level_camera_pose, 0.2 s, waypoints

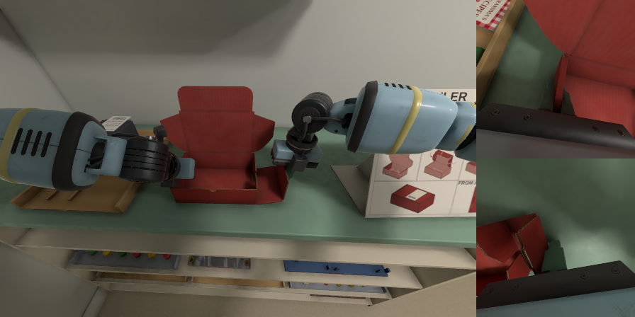R 134 355 321, -10 99 -1, 99 10 -3, 0. L -162 353 349, 1 77 64, 100 1 -2, 9. Base. Camera 380, 0 65 76, 100 0 0
R534589330490599499599510497000 L459588337501577564600501498009 B500500500

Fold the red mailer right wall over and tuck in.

R529582331467595500594533496000 L459590337502576565600500497000
